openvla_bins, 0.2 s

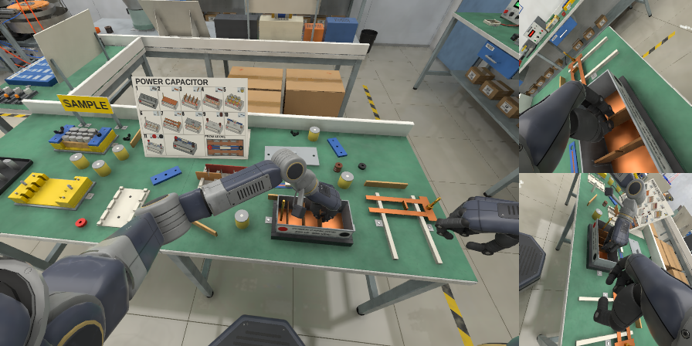R 407 143 452, 0 64 77, -86 -39 33, 13, tips 17 27 106, 17 66 108, 6 44 74, -10 40 66, -22 40 59. L 186 131 658, 4 63 77, -99 -6 9, 0, tips 14 -39 124, 24 -51 125, 5 -52 125, -10 -43 56, -22 -42 51. Base. Head 6 50. Camera 647, 0 -64 -77

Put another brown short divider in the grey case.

128 128 128 128 128 128 34 128 128 128 128 128 128 128 128 128 128 128 128 128 128 128 128 128 129 128 128 128 1 127 130 129 128 127 128 127 127 129 128 128 128 128 128 128 128 128 128 128 128
